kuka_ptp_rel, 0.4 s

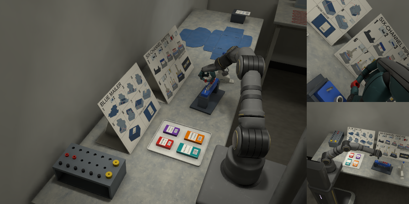R joints 71 47 -1 70 46 55 -94, 329 -482 154, 3 -4 -100, 100 -6 4, 3, tips 15 28 90, 15 49 92, 5 38 53. Torso joints 573. Base. Camera 104 736 991, 30 -72 -63, -92 -40 2

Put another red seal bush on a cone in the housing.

PTP_REL {A1 1.64, A2 7.50, A3 -0.56, A4 -9.29, A5 -0.18, A6 1.34, A7 1.41}
GRIP(0.0)
